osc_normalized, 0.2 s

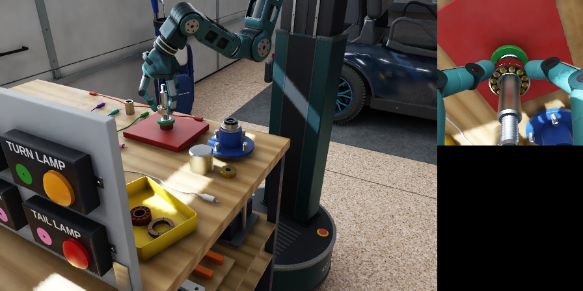R 491 -76 926, 0 0 -100, -74 67 0, 36, tips 0 -27 151, 22 13 151, -23 13 151. Base. Camera 1040 665 1308, -63 -61 -49, -70 72 0

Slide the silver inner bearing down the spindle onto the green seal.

[-0.001, -0.001, -0.075, 0.000, 0.000, 0.000, 0.71, 0.000, 0.000, 0.000, 0.000, 0.000, 0.000, 0.000, 0.000, 0.000, 0.000, 0.000, 0.000]
